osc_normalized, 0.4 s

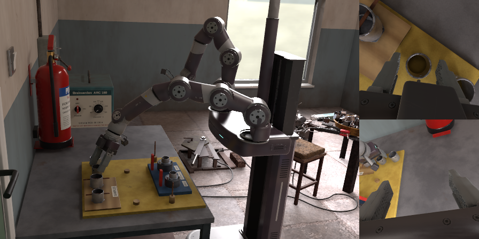R 402 -243 232, 83 20 -52, 13 -98 -17, 94. L 681 58 50, 46 20 -86, 41 -91 0, 62. Base. Camera 740 1513 760, -25 -91 -33, -97 25 5

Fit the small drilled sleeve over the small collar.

[0.000, 0.000, 0.000, 0.000, 0.000, 0.000, -1.00, 0.019, 0.008, -0.032, 0.000, 0.000, 0.000, -0.32, 0.000, 0.000, 0.000]
